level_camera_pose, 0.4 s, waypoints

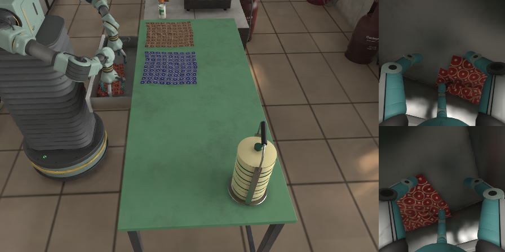R -425 1135 1285, -1 100 -5, -82 -4 -57, 99, tips 0 -61 147, 49 28 147, -48 28 147. L -446 1136 1609, 0 100 4, 86 3 -51, 91, tips 0 59 146, 43 -25 146, -45 -26 147. Base. Camera 1847, 1 74 67, 100 -1 0
R394784571499600495418496443099t500500500i500500500m500500500 L388784652500600504586503449091t500500500i500500500m500500500 B500500500

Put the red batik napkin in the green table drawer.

R396783573499600494417496444071t500513500i488492500m512493500 L389783650499600505589503454069t500485500i490506500m510506500
